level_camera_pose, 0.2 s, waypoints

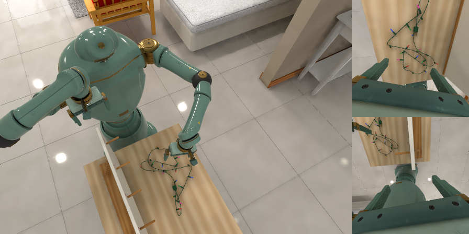R -301 776 436, 0 100 0, -82 0 -57, 110. L 28 1047 365, -20 98 -6, -95 -21 -22, 110. Camera 1220, 2 88 48, 100 -2 0
R425694359500600500418500443110 L507762341480598494405479478110

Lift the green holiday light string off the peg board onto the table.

L507761341480598495405479478110
